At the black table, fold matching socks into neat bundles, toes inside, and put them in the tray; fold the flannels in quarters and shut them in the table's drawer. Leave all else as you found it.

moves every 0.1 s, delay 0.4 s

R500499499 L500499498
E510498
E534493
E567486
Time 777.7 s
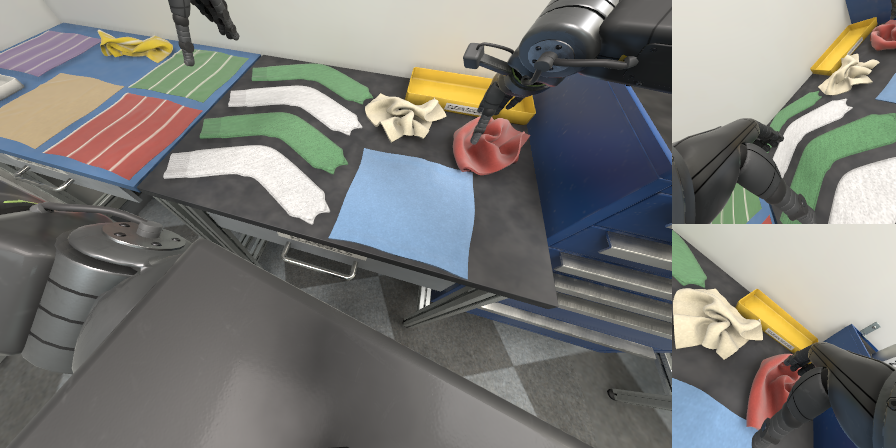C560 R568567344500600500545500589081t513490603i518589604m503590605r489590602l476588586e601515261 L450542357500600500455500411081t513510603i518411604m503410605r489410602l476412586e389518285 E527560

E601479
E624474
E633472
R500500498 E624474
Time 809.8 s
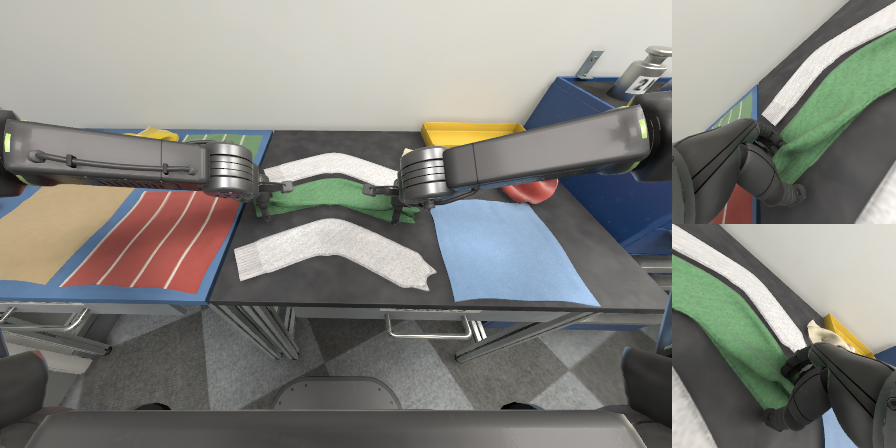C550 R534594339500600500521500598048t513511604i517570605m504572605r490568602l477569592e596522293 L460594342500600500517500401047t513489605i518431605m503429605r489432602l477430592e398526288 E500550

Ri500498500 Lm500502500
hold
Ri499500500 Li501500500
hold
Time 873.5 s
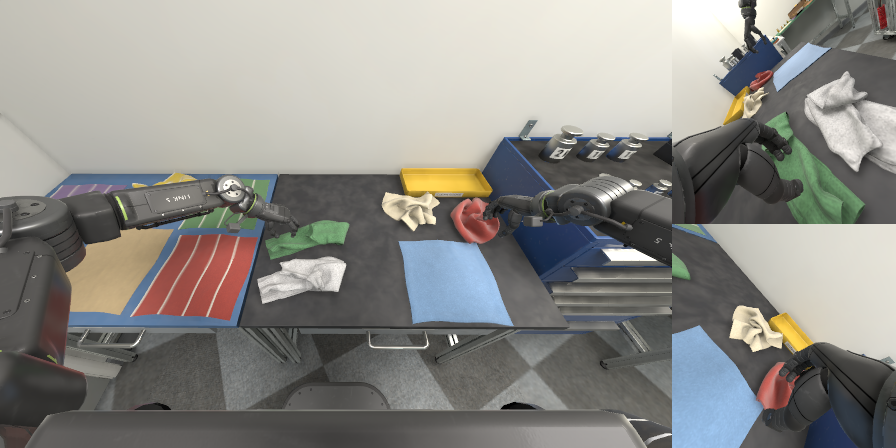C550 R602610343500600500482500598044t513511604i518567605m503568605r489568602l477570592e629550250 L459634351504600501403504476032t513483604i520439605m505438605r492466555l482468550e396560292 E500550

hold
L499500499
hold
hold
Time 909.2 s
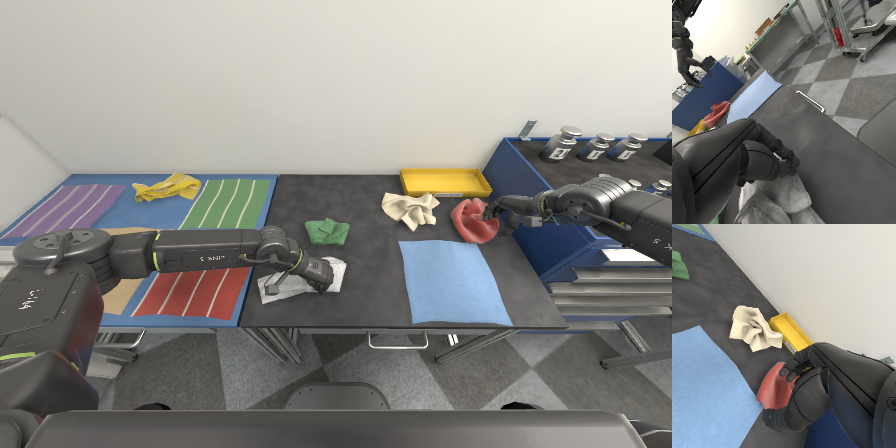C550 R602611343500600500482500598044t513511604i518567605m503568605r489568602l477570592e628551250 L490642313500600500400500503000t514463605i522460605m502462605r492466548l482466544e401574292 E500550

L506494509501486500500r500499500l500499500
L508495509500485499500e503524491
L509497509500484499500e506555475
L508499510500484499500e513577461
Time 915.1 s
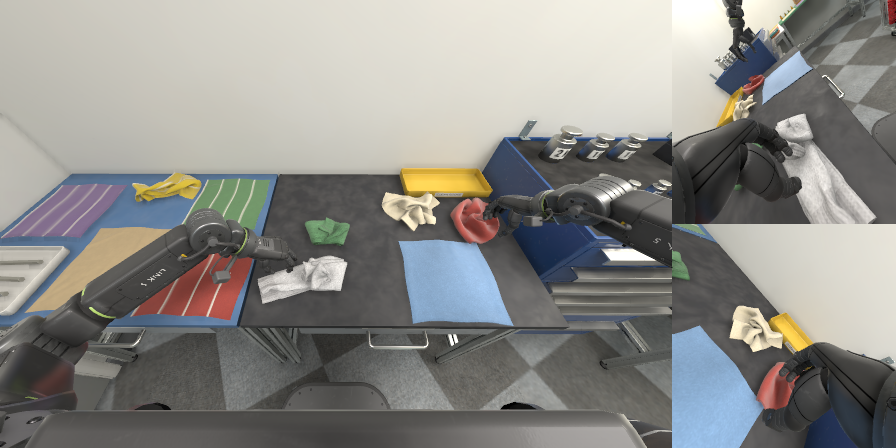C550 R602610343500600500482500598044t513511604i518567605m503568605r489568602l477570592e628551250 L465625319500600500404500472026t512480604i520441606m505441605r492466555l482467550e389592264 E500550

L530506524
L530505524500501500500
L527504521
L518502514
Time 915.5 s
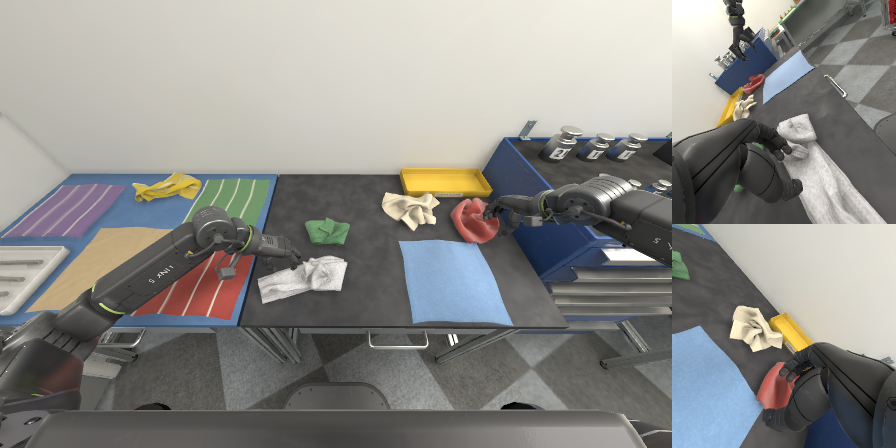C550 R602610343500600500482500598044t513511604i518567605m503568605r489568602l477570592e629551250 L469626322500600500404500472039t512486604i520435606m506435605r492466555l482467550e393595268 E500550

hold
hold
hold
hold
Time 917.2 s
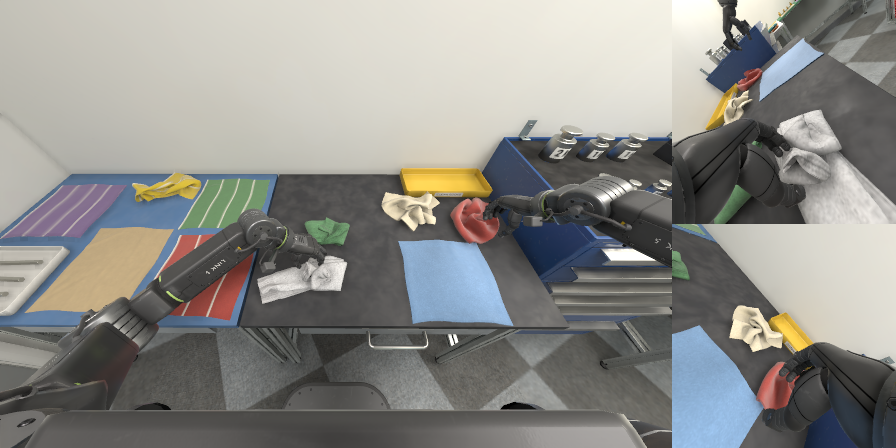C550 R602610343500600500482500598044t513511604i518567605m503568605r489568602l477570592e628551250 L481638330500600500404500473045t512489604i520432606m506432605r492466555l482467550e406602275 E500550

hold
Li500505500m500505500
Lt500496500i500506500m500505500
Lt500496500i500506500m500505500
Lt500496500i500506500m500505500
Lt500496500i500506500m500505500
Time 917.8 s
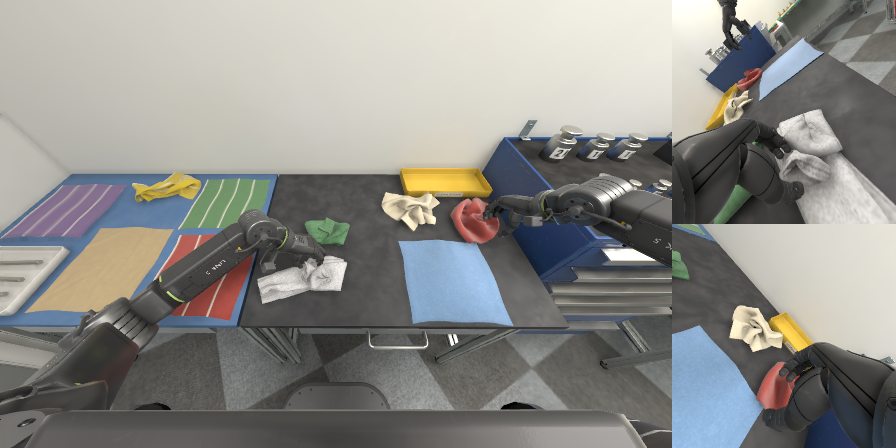C550 R602610343500600500482500598044t513511604i518567605m503568605r489568602l477570592e628551250 L481638330500600500404500473034t512484604i520437606m506437605r492466555l482467550e406602274 E500550

Lt500496500i500506500m500505500
Lt500496500i500507500m500505500
Lt500496500i500507500m500505500
Lt500496500i500507500m500505500
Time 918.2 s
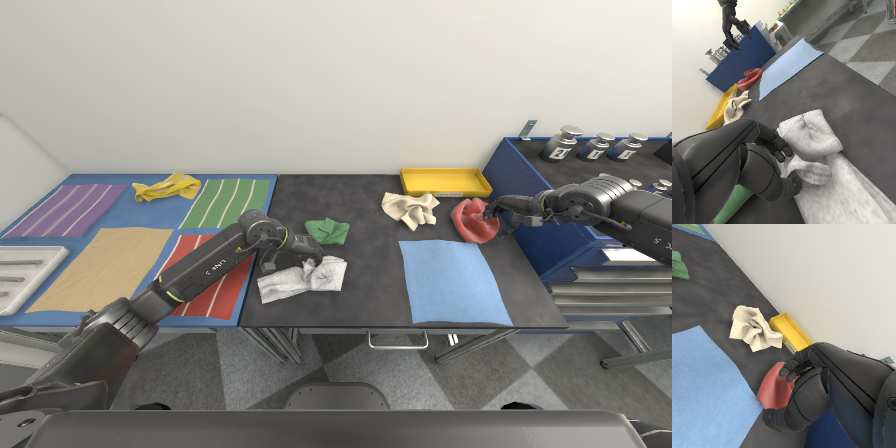C550 R602610343500600500482500598044t513511604i518567605m503568605r489568602l477570592e628551250 L481638330500600500404500473023t513480605i520445606m505443605r492466555l482467550e406602274 E500550

Lt500495500i500507499m500505500
Lt500495500i500507499m500505500
Lt500495500i500506499m500505500
Lt500495500i500505499m500505500
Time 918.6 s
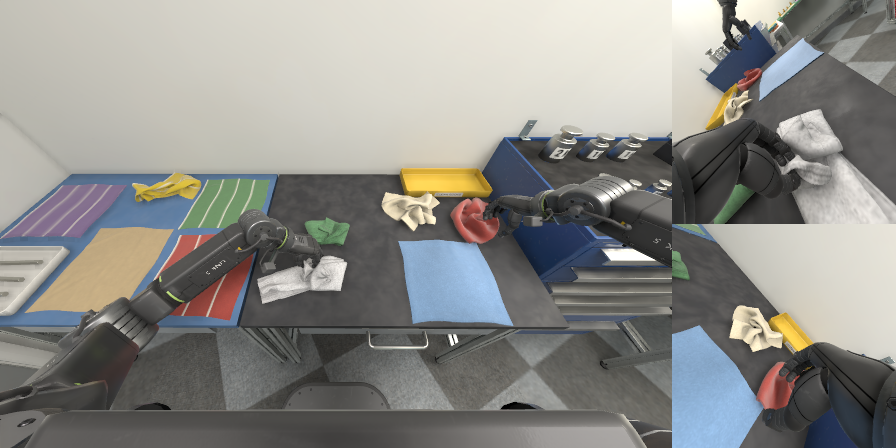C550 R602610343500600500482500598044t513511604i518567605m503568605r489568602l477570592e628551250 L481638330500600500404500473011t513475605i520453606m505449605r492466555l482467550e406602274 E500550

Lt500495500i499504499m500506500
Lt500494500m500506500
Lt500493500i499503499m500506500
Lt500492500
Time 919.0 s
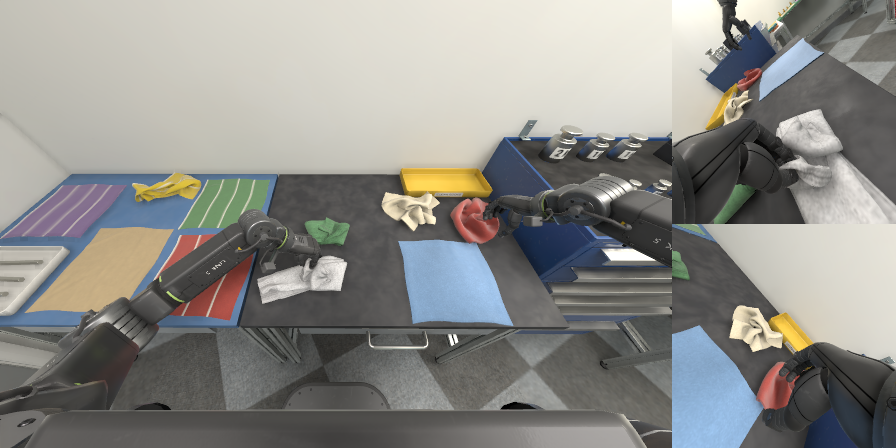C550 R602610343500600500482500598044t513511604i518567605m503568605r489568602l477570592e628551250 L481638330500600500404500473000t513470605i521459605m506455606r492466555l482467550e406602274 E500550

Lt501491499
Lt502489497i498505499m499504498
Lt502482494i497508497m499507496r500500498l500500498
Lt503478492i496510496m498509495
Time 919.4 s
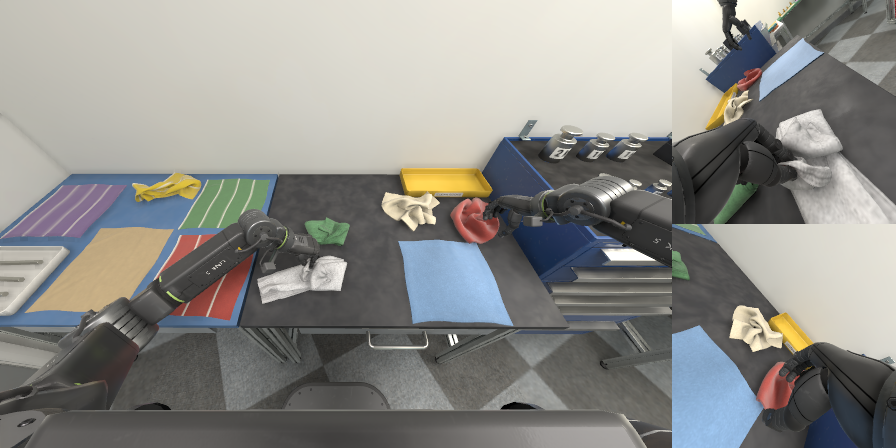C550 R602610343500600500482500598044t513511604i518567605m503568605r489568602l477570592e628551250 L481638330500600500404500473000t512468606i521459605m506460606r492466555l482467550e406602274 E500550

Lr500500497l501500498
Ll501499498
Lr500500498
Lr500500498l500500498
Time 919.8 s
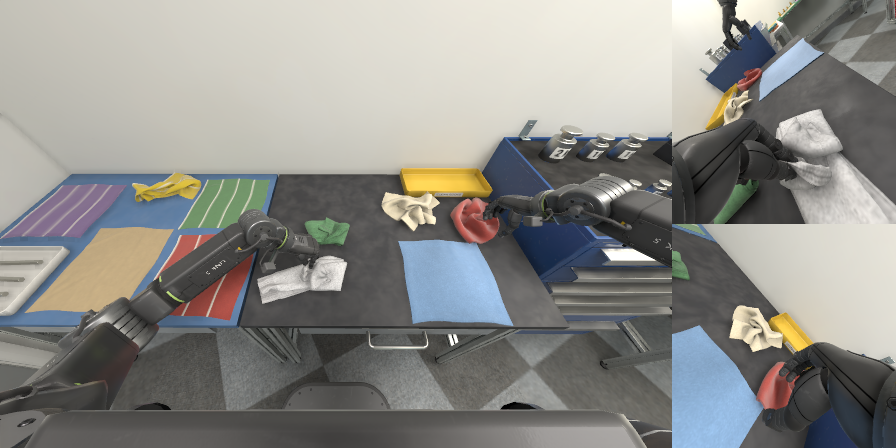C550 R602610343500600500482500598044t513511604i518567605m503568605r489568602l477570592e628551250 L481638330500600500404500473000t512466606i522460605m506462606r492467554l482467548e406602274 E500550

Lr500500498l500500498
Lr500500498
Lr500500498l500500498
L500499499r500500498
L503497498500502502500r500499498l500499498
L506496498499503503500
L510495497499505505500e509493516
L513496497498506507500r499499499e510491520
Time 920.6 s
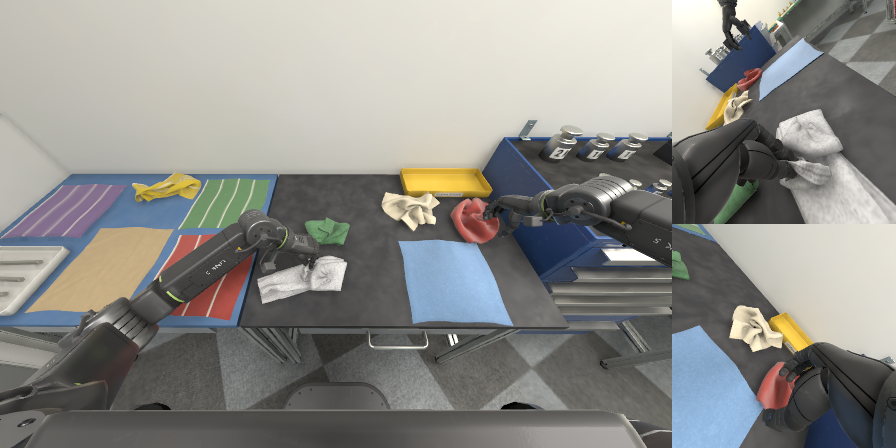C550 R602610343500600500482500598044t513511604i518567605m503568605r489568602l477570592e628551250 L481638330500600500404500473000t512466606i522460605m506462605r492467549l482467544e406602274 E500550

L516497495499507508500l500499500e513489523
L517499495498507509500e515490523
L518502494499507508500r500499499e515489522
L516505494499507508500e515488522
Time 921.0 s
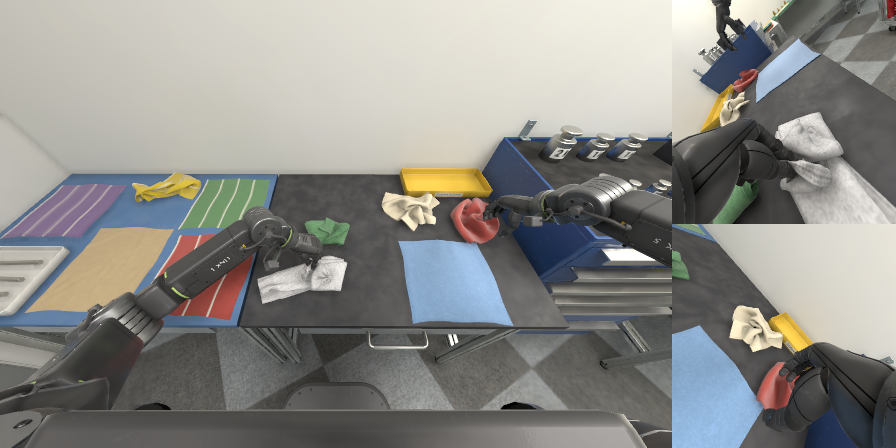C550 R602610343500600500482500598044t513511604i518567605m503568605r489568602l477570592e628551250 L485637329494600499402494479000t513466606i522460605m506463605r492465547l482465543e408601278 E500550

L515507493499507507500e513489519
L512508494499505506500r500499500e512492515
L508506495499504504500e509495510
L504503497500502502500
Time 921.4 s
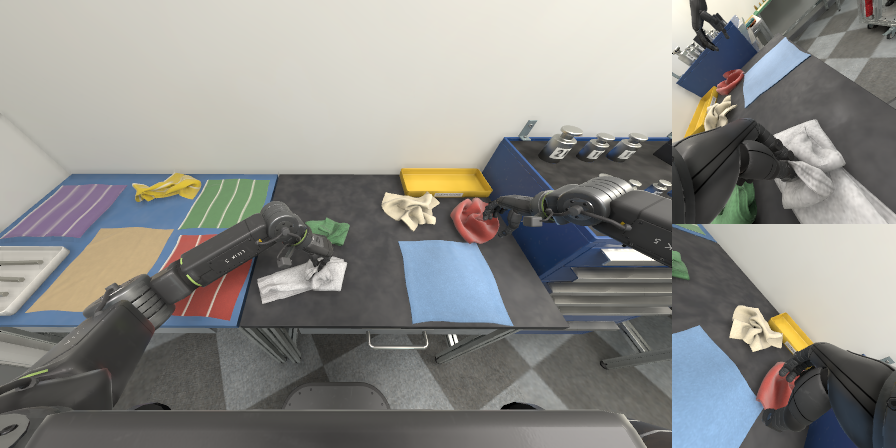C550 R602610343500600500482500598044t513511604i518567605m503568605r489568602l477570592e628551250 L490638328484599498402484487000t513466606i522460605m506463605r491464547l482465543e412598285 E500550

hold
hold
hold
hold
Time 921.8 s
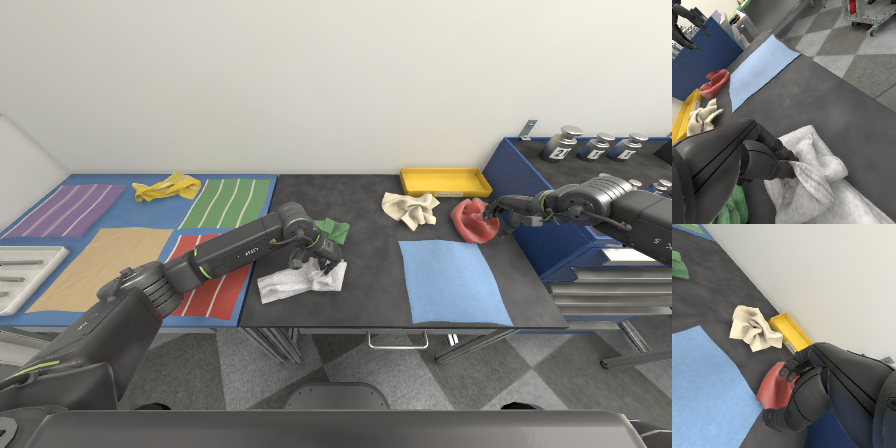C550 R602610343500600500482500598044t513511604i518567605m503568605r489568602l477570592e628551250 L493640326479598498403479491000t513466606i522460605m506463605r492464547l482464543e415595289 E500550

hold
L501504499
L503507499
L503507499
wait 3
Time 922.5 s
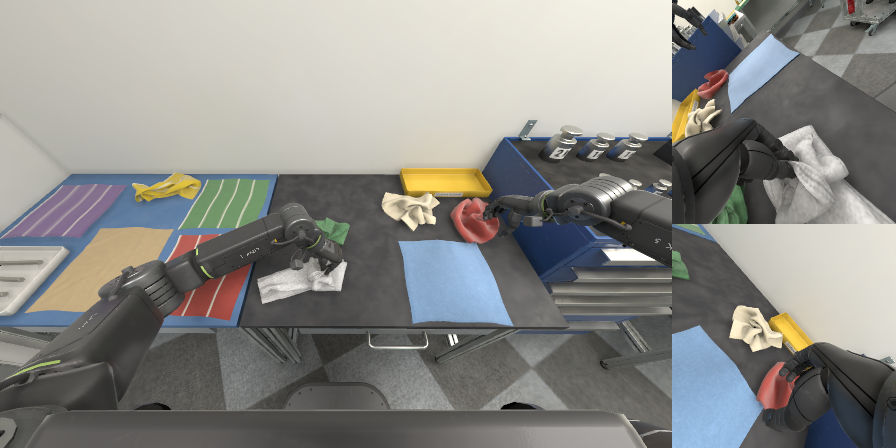C550 R602610343500600500482500598044t513511604i518567605m503568605r489568602l477570592e628551250 L493641327479598498403479491000t513466606i522460605m506463605r492464547l482464543e416596289 E500550

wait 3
L500498499500500498500i495508496
L501496499500500496500t501487496i497502499m499500498r500500501l500500501
L502494499501500494500t500504499i499490501m501487501r500501503l501502503
L504494499501500492500t501514499i500482501m500479500r500503506l501502504
L506495499501500491500t501518499i500482500r500502507l501502506
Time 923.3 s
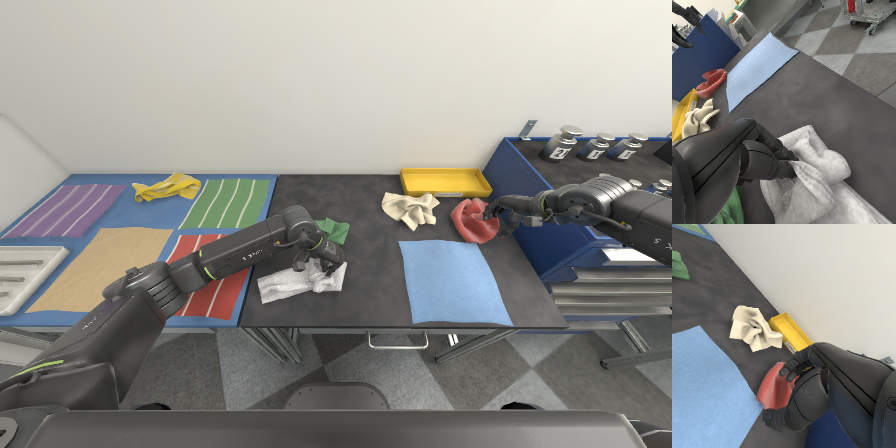C550 R602610343500600500482500598044t513511604i518567605m503568605r489568602l477570592e628551250 L494642327480598498403479491000t512466606i522460605m506463605r492464547l482464543e416596289 E500550

L507496499501500491500t500516499i499486499m499487500
L509496499501500491500t500508499
L509496499501500492500t500502500i499498500r500500501l500500501
L510495499500500493500
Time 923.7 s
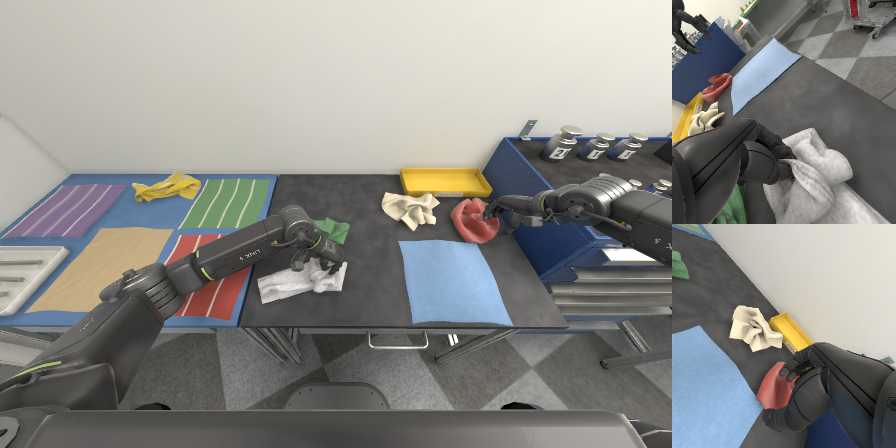C550 R602610343500600500482500598044t513511604i518567605m503568605r489568602l477570592e628551250 L495640327486599499401486491012t513472605i521448606m506448605r492466551l482466546e415597288 E500550

L509494499500500494500
L506495499
hold
hold
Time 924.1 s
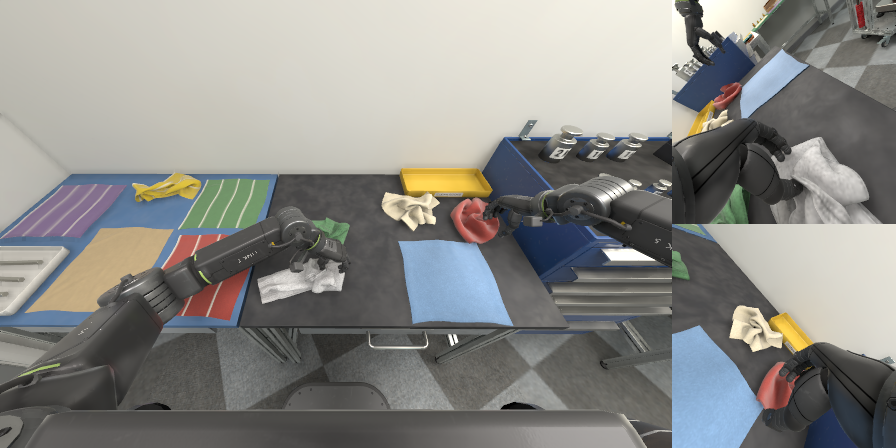C550 R602610343500600500482500598044t513511604i518567605m503568605r489568602l477570592e628551250 L499639327496600500400496491032t513483605i520438606m505439606r492466555l482467550e415598287 E500550

hold
hold
hold
hold
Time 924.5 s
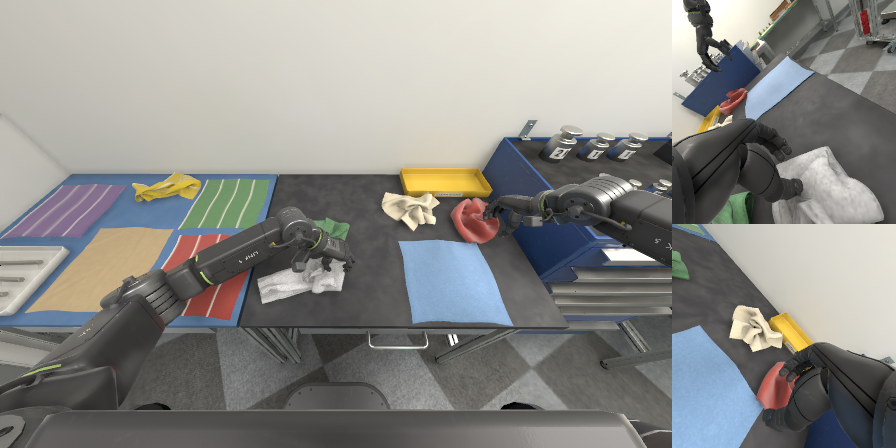C550 R602610343500600500482500598044t513511604i518567605m503568605r489568602l477570592e628551250 L501638326499600500400499491031t513483605i520438606m505439606r492466555l482467550e415599287 E500550

L499490498500499499500
L498481498500498499500
L496473497501497500500
L493471496500496500500
L491476495500496500500
L488483495500496500500
L482491494500496500500
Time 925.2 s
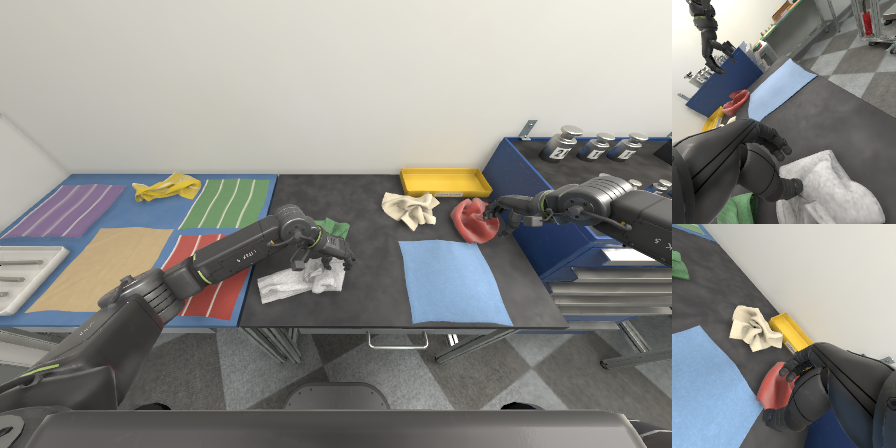C550 R602610343500600500482500598044t513511604i518567605m503568605r489568602l477570592e628551250 L500632326500600500401500489031t513483605i520438606m505439606r492466555l482467550e414598287 E500550

L475496494500496500500
L467498493500495500500
L459499492500495500500
L453500491500495500500
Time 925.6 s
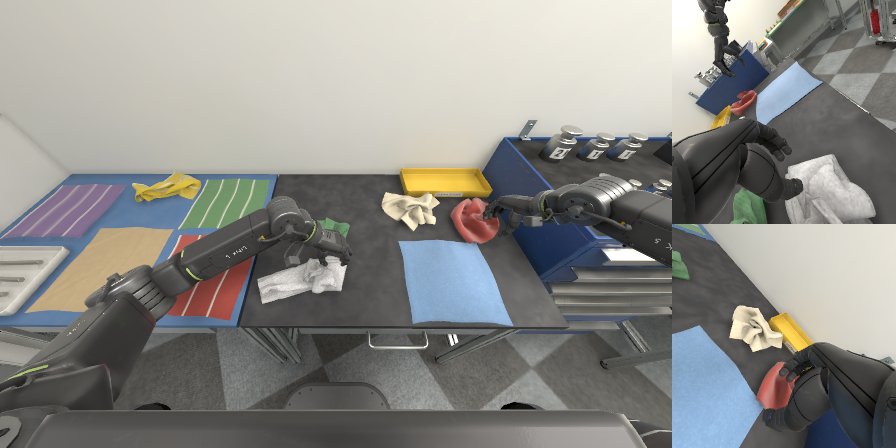C550 R602610343500600500482500598044t513511604i518567605m503568605r489568602l477570592e628551250 L497627325500600500401500485031t513483605i520438606m505439606r492466555l482467550e411595286 E500550

L450500491500495500500e461483472
L450500491499495500500
L451499492499495500500
L456500492499496500500
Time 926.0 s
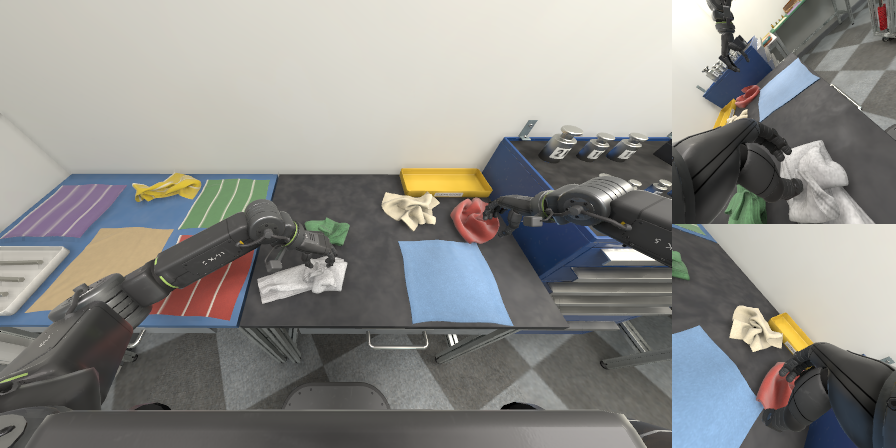C550 R602610343500600500482500598044t513511604i518567605m503568605r489568602l477570592e628551250 L485627323500600501402500479031t513483605i520438606m505439606r492466555l482467550e401593279 E500550

L462501493500496500500
L468507494500496500500
L474514494500495500500
L478521495500495500500
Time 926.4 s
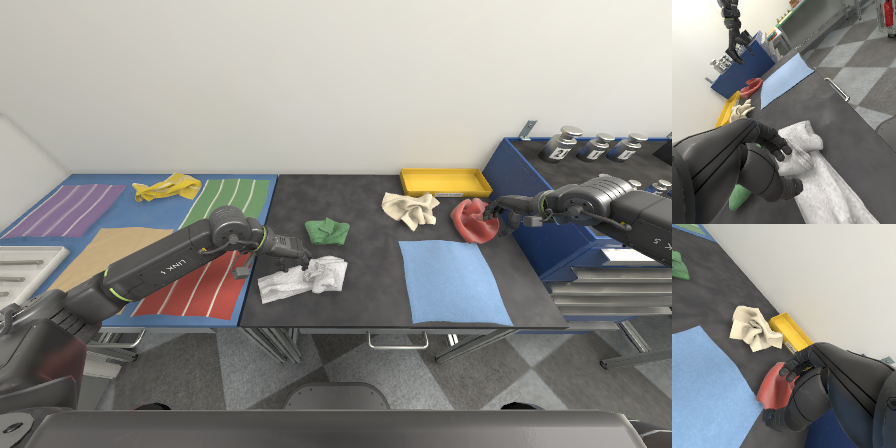C550 R602610343500600500482500598044t513511604i518567605m503568605r489568602l477570592e629551250 L470627320500600500404500474031t513483605i520438606m505439606r492466555l482467550e389587270 E500550

L481526495500496500500
L484527495500497500500
L487525496500497500500
L492517497
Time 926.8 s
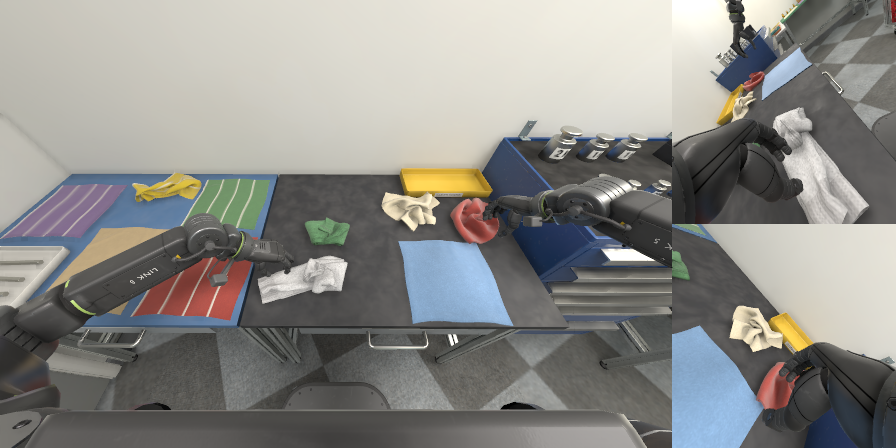C550 R602610343500600500482500598044t513511604i518567605m503568605r489568602l477570592e629551250 L460632318501600500405501468031t513483605i520438606m505439606r492466555l482467550e383584263 E500550

hold
hold
L499500499
hold
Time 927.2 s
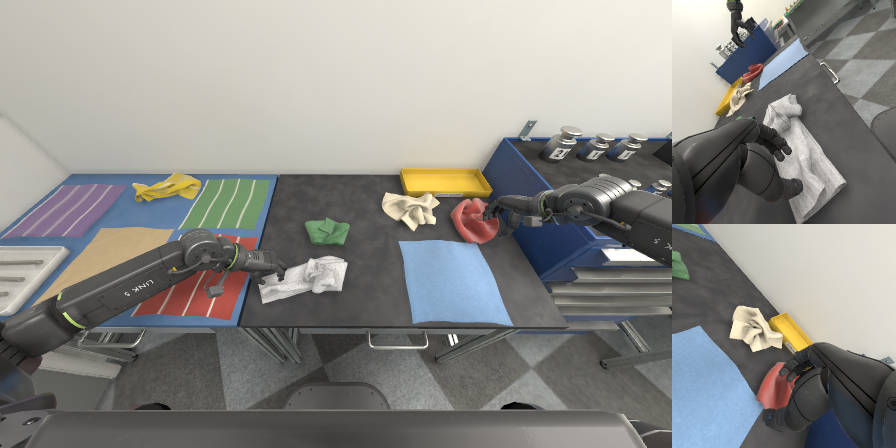C550 R602610343500600500482500598044t513511604i518567605m503568605r489568602l477570592e629551250 L456639317501600500406501465031t513483605i520438606m505439606r492466555l482467550e382584259 E500550

hold
L499503499
L498508498
L497512498
L496515497
L496514497
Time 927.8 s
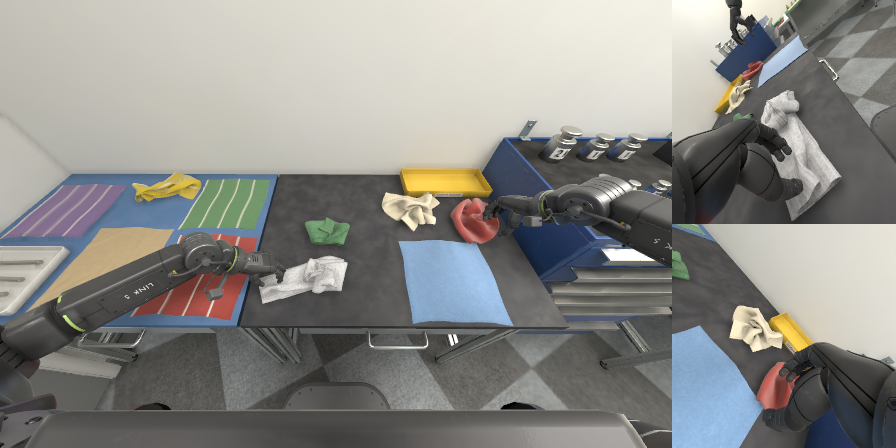C550 R602610343500600500482500598044t513511604i518567605m503568605r489568602l477570592e629551250 L456640317501600500406501465031t513483605i520438606m505439606r492466555l482467550e382584259 E500550

L497513497
L498509498
hold
Lt500501500m500499500
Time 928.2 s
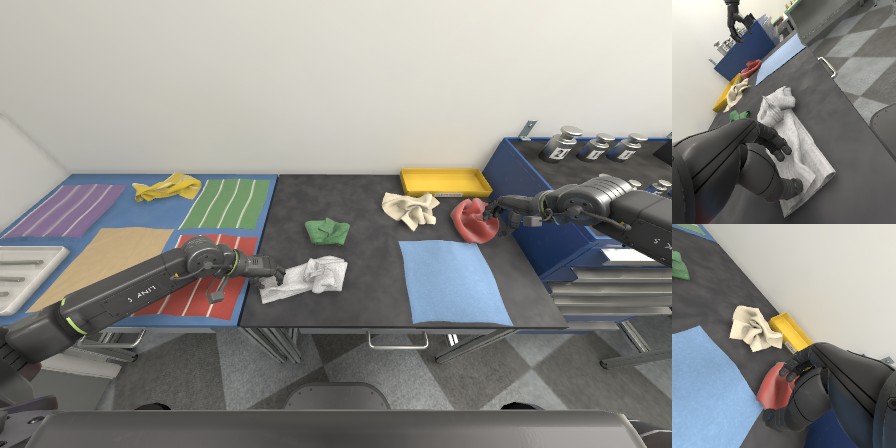C550 R602610343500600500482500598044t513511604i518567605m503568605r489568602l477570592e629551250 L455644317501600500406501465031t513482605i520438606m505439606r492466555l482467550e382586258 E500550

hold
hold
Li501501500m500499500
Lt500496500i500506500m500505500
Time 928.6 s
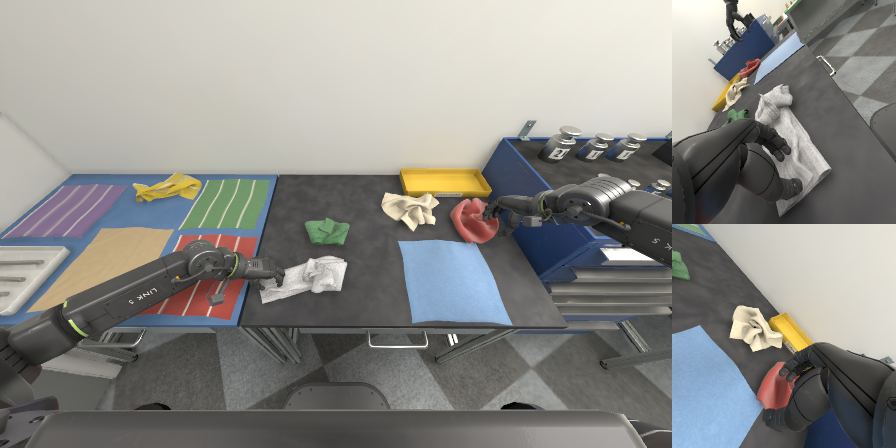C550 R602611343500600500482500598044t513511604i518567605m503568605r489568602l477570592e628551251 L454645317501600500406501465031t512482604i520438605m505439605r492466555l482467550e382586258 E500550

L500506499
L501506499t500495500m500505500
L501506500i500506500m500505500
L501506500t500495500i500506500m500505500
L502506500i500506500m500505500
L502506499t500495500i500506500m500505500
L502506499t501494500i500507500m500505500
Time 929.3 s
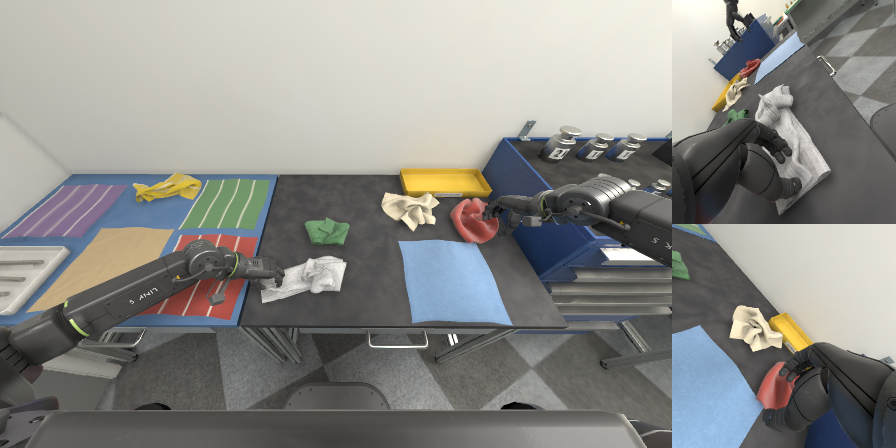C550 R602611343500600500482500598044t513511604i518567605m503568605r489568602l477570592e628551251 L455645317501600500406501465024t512480605i520443606m505444605r492466555l482467550e383586258 E500550

L502506499t501498500i500507500m500505500
L502506499i500502500m500506500
L501506499i500500499m500506499
L501506499m500506499
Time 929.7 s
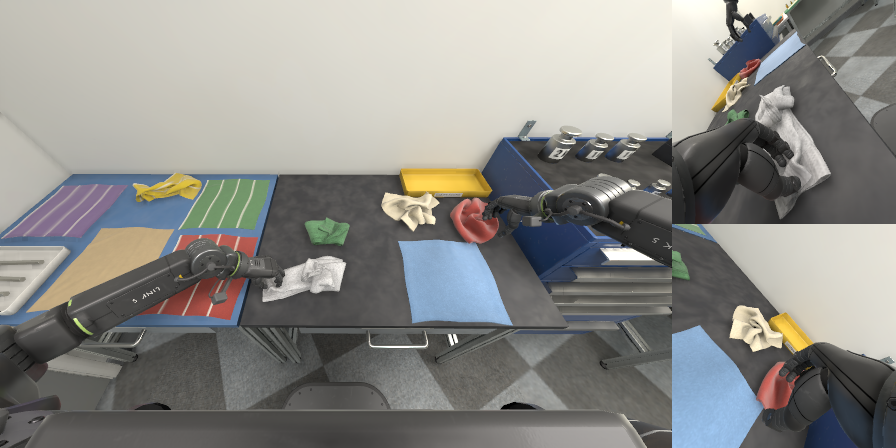C550 R602611343500600500482500598044t513511604i518567605m503568605r489568602l477570592e628551251 L456645318501600500406501465018t512479605i520448606m505449605r492466555l482467550e383587259 E500550

L501506499m500506500
Lm500505500
Lm500506499
Lt501489498i500501500m499503498
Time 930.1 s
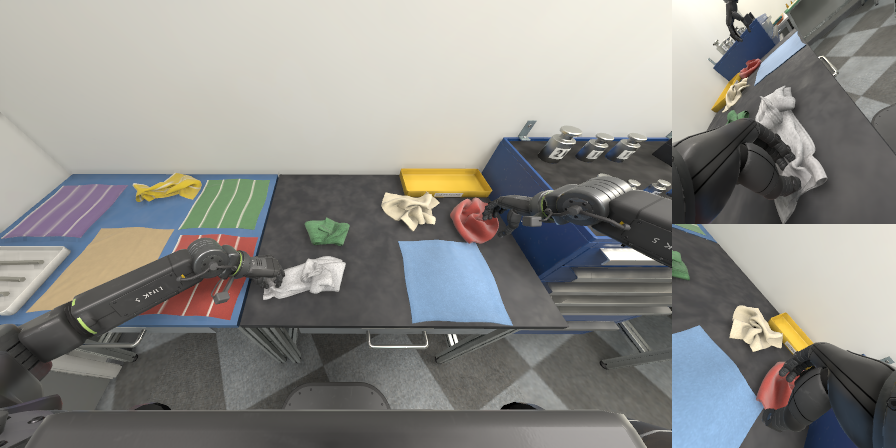C550 R602610343500600500482500598044t513511604i518567605m503568605r489568602l477570592e628551251 L457645318501600500406501465014t512480605i520452605m505455605r492466555l482467550e384587259 E500550

Lt502483496i499503499m499505497r500500498l500500498
Lt502478494i499505498m499506495
Lt502483495m499506497r500500497
Ll501500498
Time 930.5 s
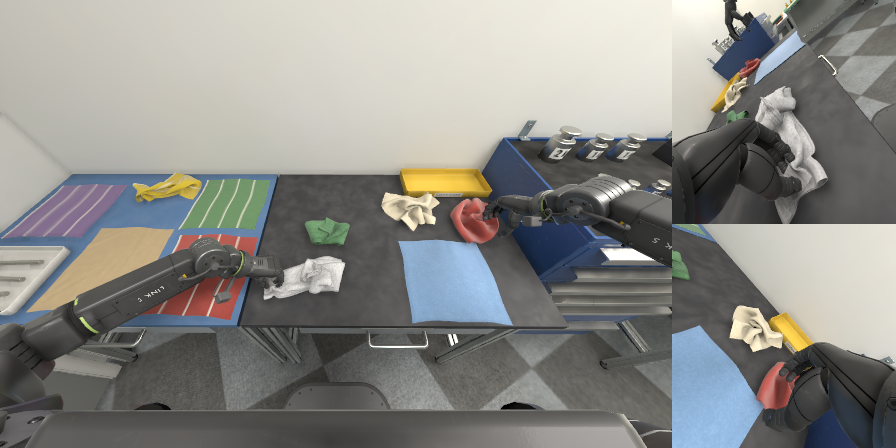C550 R602610343500600500482500598044t513511604i518567605m503568605r489568602l477570592e628551251 L457645318500600500406500465013t512481605i520453604m506459606r492466555l482467550e384588260 E500550

Lr500500498
Lr500500498l501500498
Li499504499m501505497r500500498l500500498
Lr500500498
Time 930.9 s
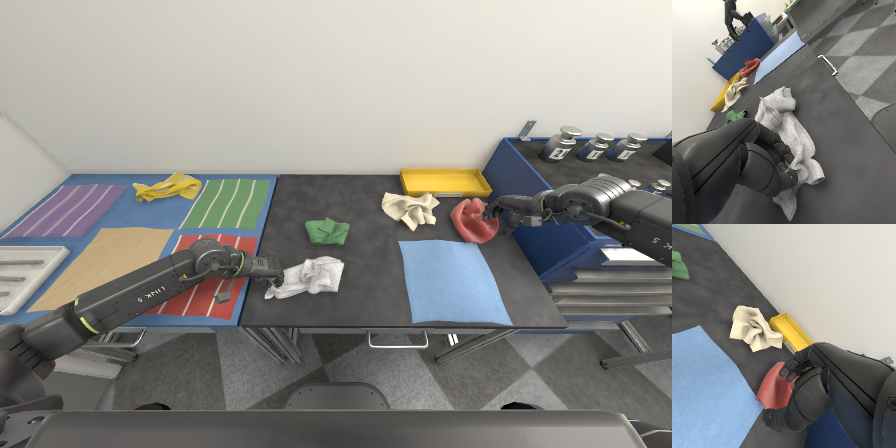C550 R602610343500600500482500598044t513511604i518567605m503568605r489568602l477570592e628551251 L457645318500600500406500465002t512472604i519455604m504460604r492466552l482467548e384588260 E500550

Lr500500498l500500498
Lt502486496m499506497r500499498
Ll500499499
Lr500499499l500499499
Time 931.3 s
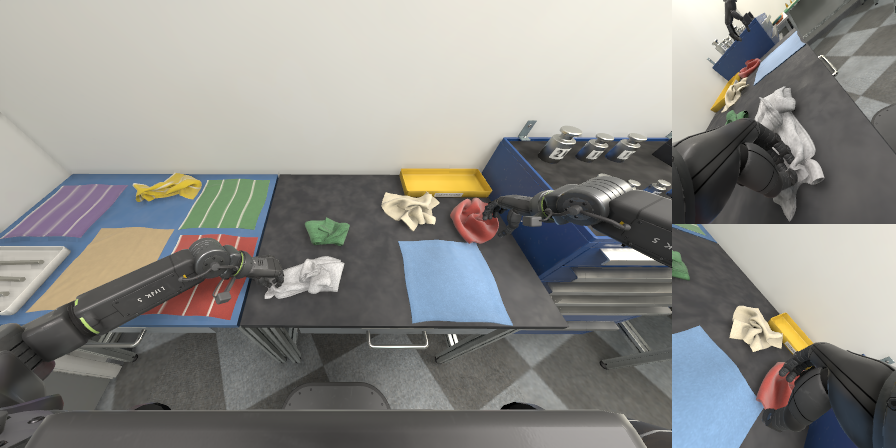C550 R602610343500600500482500598044t513511604i518567605m503568605r489568602l477570592e628551251 L457645318500600500406501465002t512472604i519455604m505460604r492466550l482467545e384588259 E500550

L500502499i500504499r500499499
L501497500499500501500l500499499
L502491501499500503500
L504485502499501504500t502486496i499504499m500507497r499499499
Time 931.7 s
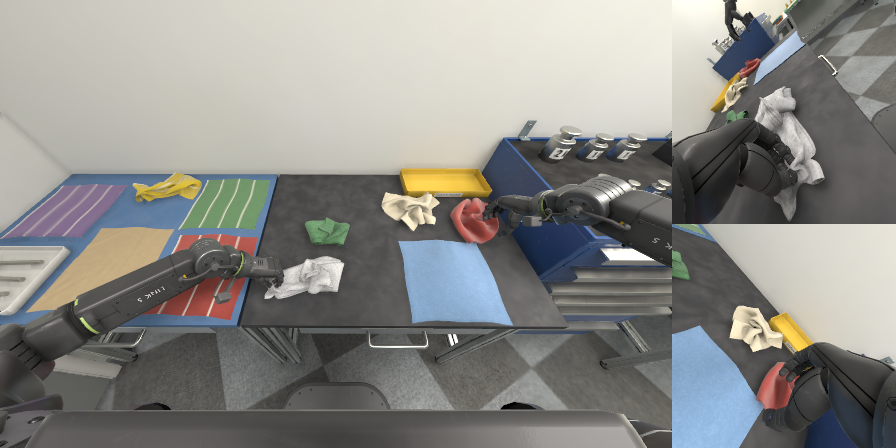C550 R602610343500600500482500598044t513511604i518567605m503568605r489568602l477570592e628551251 L457645318500600500406501465001t512472604i519455604m504461604r492465548l482466544e384588260 E500550

L506481503499503505500
L509478503498504506500t501488496i499504499
L511478504498504507500t501488496
L513478504497504508500i499505498m502507496
L515480505498505508500
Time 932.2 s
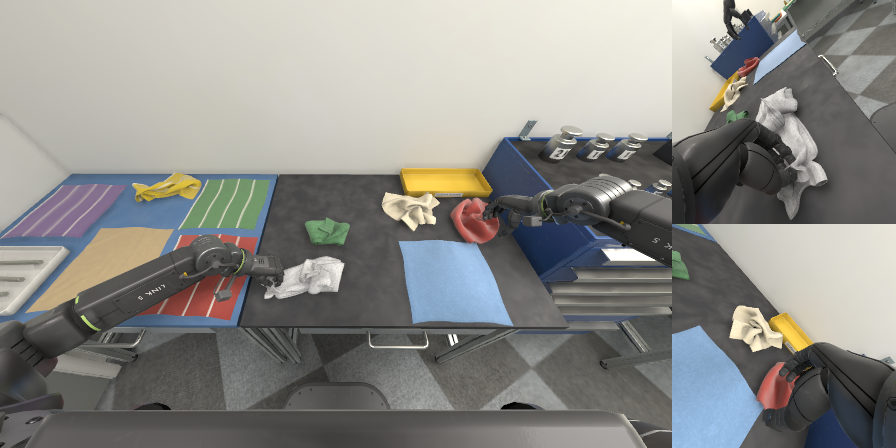C550 R602610343500600500482500598044t513511604i518567605m503568605r489568602l477570592e629551250 L458642318497600499406497466000t513469604i519456604m503460605r492464547l482465543e385587261 E500550

L516481505498505509500m501508496
L516482504498506509500t500487495i499505498e518497530
L517483504498506510500m498509495e518491533
L517485504498506510500e518486535
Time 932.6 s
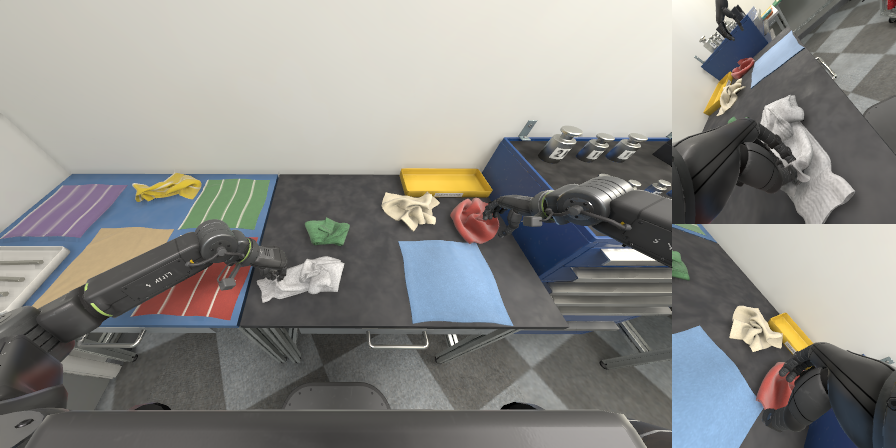C550 R602610343500600500482500598044t513511604i518567605m503568605r489568602l477570592e629551250 L461635320489599497405489470000t514468604i519457604m504461605r491464547l482465543e388588268 E500550

L519486504498506510500e520484536
L519488504497506510500e522484535
L520490503497506510500e524483534
L520494503498506511500i498505498e524482532
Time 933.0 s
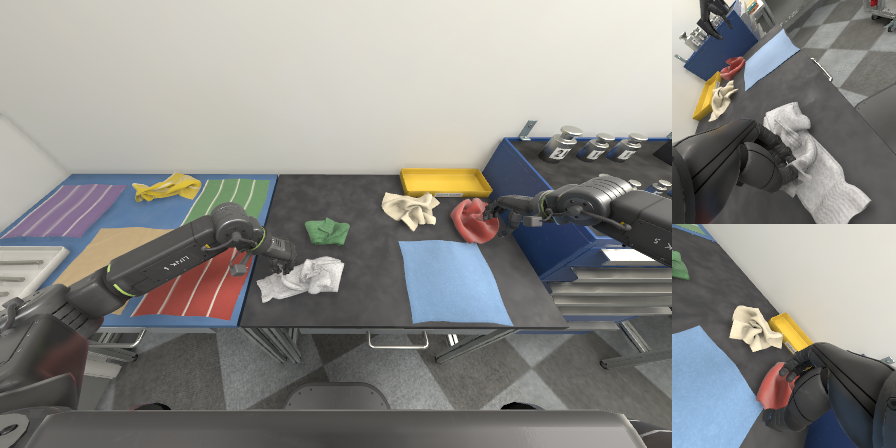C550 R602610343500600500482500598044t513511604i518567605m503568605r489568602l477570592e628551250 L467630321479598495405478477000t515469604i520457604m506460606r491464547l482465543e394586278 E500550

L520497502499505511500e526480531
L520500501499505511500e527479530
L520502501499505510500i499506498e528478528
L519503501499505510500e529479526
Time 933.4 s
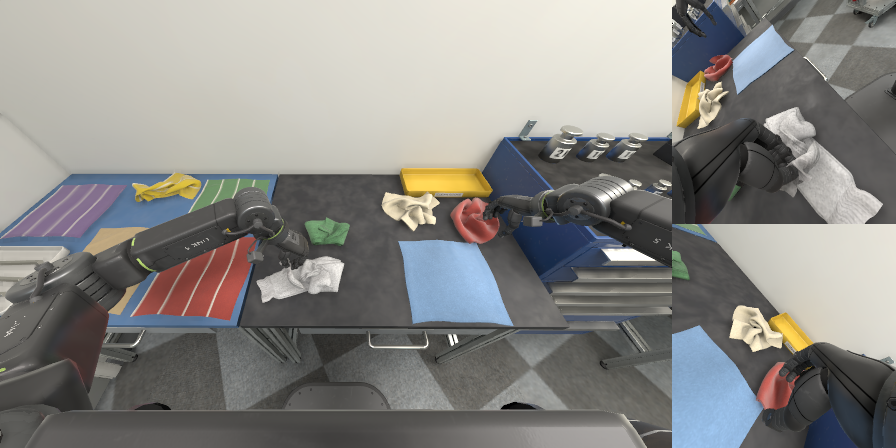C550 R602610343500600500482500598044t513511604i518567605m503568605r489568602l477570592e628551250 L473626323467594494407467484000t515469604i520457604m506460606r491464547l482465543e401581289 E500550

L519504501499505510500e531480524
L518505500499505510500e531482521
L519506500500505510500e533484519
L519507500500504509500e533485517
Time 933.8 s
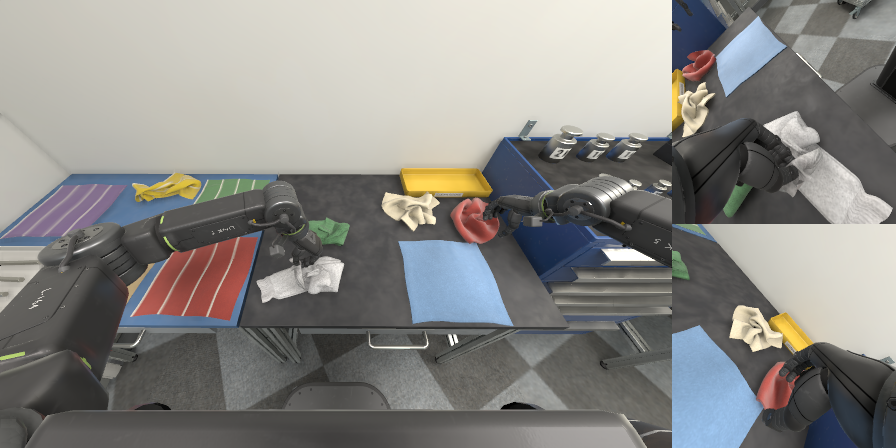C550 R602610343500600500482500598044t513511604i518567605m503568605r489568602l477570592e628551250 L480626324454589495412454491000t515469604i519457605m506461606r491464547l482465543e410574299 E500550

L519509500500503509500e536486516
L518511500500503508500e535486514
L518513499500503507500e536489512
L517514499500502507500e532496508
